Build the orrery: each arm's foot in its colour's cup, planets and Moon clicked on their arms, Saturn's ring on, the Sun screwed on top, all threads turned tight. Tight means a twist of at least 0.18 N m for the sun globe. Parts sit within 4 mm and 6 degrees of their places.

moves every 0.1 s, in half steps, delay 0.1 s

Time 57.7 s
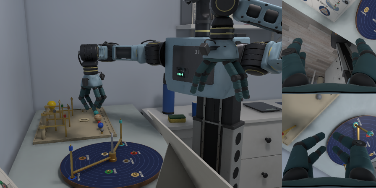C512 R447567521502600498590497457015t518484631i519516631m481516631r481484631e455517596 L551532422500600500429500570112t519566631i519434631m481434631r481566631e623503417

R393508630503540502500
R398508633503538502500
R401508636503538502500
R406508639502538504500e545498546 Le498502499
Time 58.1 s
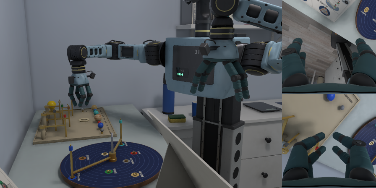C512 R429569542502600498579497438015t518484631i519516631m481516631r481484631e464515609 L551532422500600500429500570112t519566631i519434631m481434631r481566631e623503417

R410508643502540504500
R416508645503540502500
R420508647503540502500
R426508649503538502500
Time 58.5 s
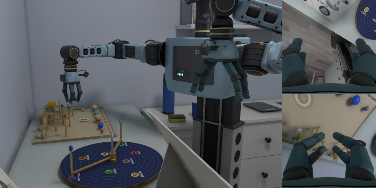C512 R415570564501600498564498423015t518484631i519516631m481516631r481484631e471515616 L551532422500600500429500570112t519566631i519434631m481434631r481566631e622503417

R429508652503538502500
R434508655503538502500
R438508656503538502500
R446508649503536502500
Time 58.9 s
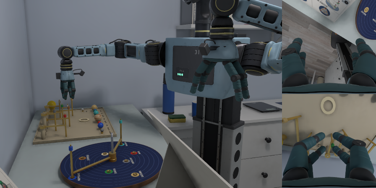C512 R402572592501600499543499410016t518484631i519516631m481516631r481484631e474514618 L551532422500600500429500570112t519566631i519434631m481434631r481566631e622503417

R454506635504532501500
R466504609504526501500
R476502582504520501500
R488502549
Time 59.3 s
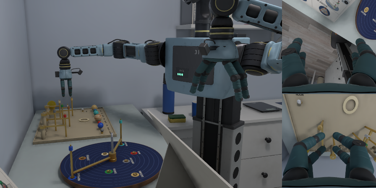C512 R396573610501600499530499405016t518484631i519516631m481516631r481484631e472514617 L550532422500600500429500571112t519566631i519434631m481434631r481566631e622503417

R496500525502506501500
hold
hold
hold
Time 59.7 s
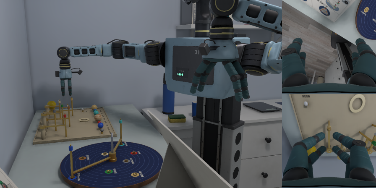C512 R395573614500600500526500404016t518484631i519516631m481516631r481484631e471514616 L550532422500600500429500571112t519566631i519434631m481434631r481566631e622503417

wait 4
R504498498
hold
hold
hold
R500536500
R500574500
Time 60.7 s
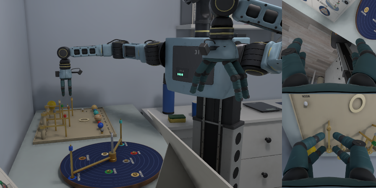C512 R395573614500600500526500404016t518484631i519516631m481516631r481484631e471514616 L551532422500600500429500570112t519566631i519434631m481434631r481566631e622503417

R500606500
R501612498
R502592501
R503564502
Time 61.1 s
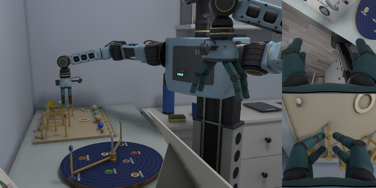C512 R394587614501600500526500404016t518484631i519516631m481516631r481484631e469516614 L550532422500600500429500570112t519566631i519434631m481434631r481566631e622503417

R504538501
R504522501
hold
hold
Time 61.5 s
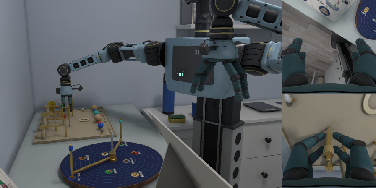C512 R394596614501600500526500404016t518484631i519516631m481516631r481484631e467517612 L551532422500600500429500571112t519566631i519434631m481434631r481566631e622503417

hold
hold
Rt500504500i500496500m500495500r500506500
hold
Rt500504500i500496500
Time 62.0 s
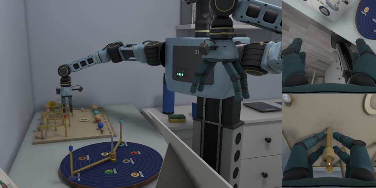C512 R394597614500600500526500404014t518485631i519515631m481515631r481485631e467517612 L550532422500600500429500571112t519566631i519434631m481434631r481566631e622503417

Rt500505500i500495500m500495500r500506500
Rm500495500r500503500
Rt500505500i500498500m500500499r500501499
Rt500510495i500483492m500483492r500518491
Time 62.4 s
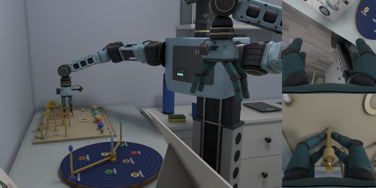C512 R394597614500600500526500404005t518490631i519511631m481511632r481490632e467517612 L551532422500600500429500570112t519566631i519434631m481434631r481566631e622503417

Rt500521487i500468479m500467478r500534477
R503496500t500528480i500458465m500458465r500543464
R503484500t500526481m500459466r500541465
R503464500t500525483
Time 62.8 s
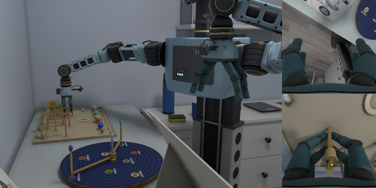C512 R394597614500600500526500404001t518493630i519510631m481510631r481492631e467517612 L550532422500600500429500571112t519566631i519434631m481434631r481566631e622503417

R503426500r500540466
R504392495i500460467e522492521
R514376481500504500500e528492529
R528384459500510500500
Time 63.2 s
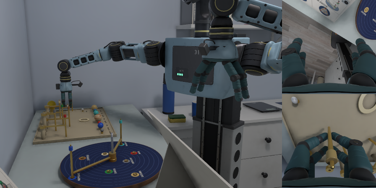C512 R394588614500600500526500404001t518493629i519510630m481510631r481492631e469516614 L550532422500600500429500570112t519566631i519434631m481434631r481566631e622503417

R549416424500516500500
R567450390500522500500
R582476367500526500500
R591490356500530500500
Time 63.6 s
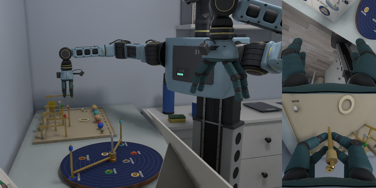C512 R400573604500600501519501402001t518493629i519510630m481510631r481492631e475514619 L551532422500600500429500571112t519566631i519434631m481434631r481566631e622503417

R596496349498530499500
R597498348498530499500e497506500
R595500346497530498500
R595500346497532498500
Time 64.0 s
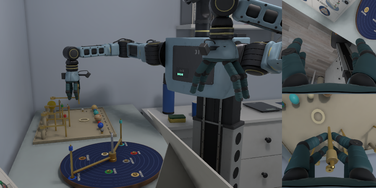C512 R414572580499600502503502400001t518493629i519510630m481510631r481492631e478513621 L551532422500600500429500571112t519566631i519434631m481434631r481566631e622503417

R595500346497532498500
R597498348498532499500
R597498348497530500500
R597498348497530500500
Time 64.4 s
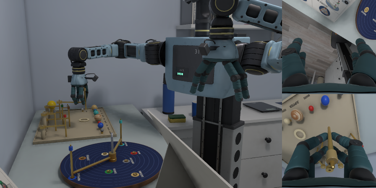C512 R428572555500600501485501401001t518493629i519510630m481510631r481492631e473514617 L551532422500600500429500571112t519566631i519434631m481434631r481566631e622503417

R597500348498530499500
R597500348498530499500
R594500348498530499500
R595500346496530499500t500524485i500459466m500459466
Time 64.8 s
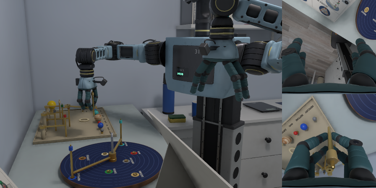C512 R443572530499600502469501405001t518493629i519510630m481510631r481492631e460516604 L551532422500600500429500571112t519566631i519434631m481434631r481566631e623503417

R597498348497532498500e438514353
R597498348498532499500e450508340
R597498348498530499500
R596498349497530500500
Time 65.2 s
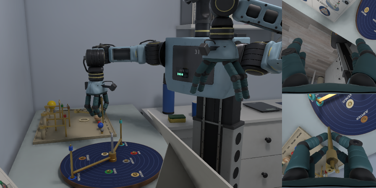C512 R457572506500600501453501412001t518492629i519509630m481510631r481492631e449519581 L551532422500600500429500571112t519566631i519434631m481434631r481566631e622503417

R598500349497530500500
R597500350497532500500
R597500350498530499500e538500326
R596500352498530499500
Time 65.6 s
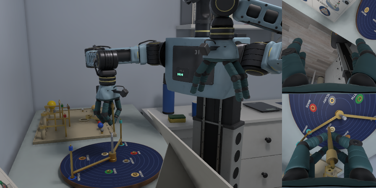C512 R471572481500600501438501421001t518492629i519509630m481510631r481492631e448520553 L551532422500600500429500571112t519566631i519434631m481434631r481566631e623503417

R590500360497528500500
R582502374497526500500
R564508405497520500500
R545512436497514500500
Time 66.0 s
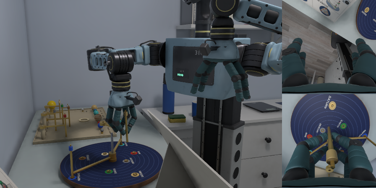C512 R485572458500600501427501432001t518492629i519509630m481510631r481492631e456520528 L551533422500600500429500571112t519566631i519434631m481434631r481566631e622503417

R525512466
hold
hold
hold
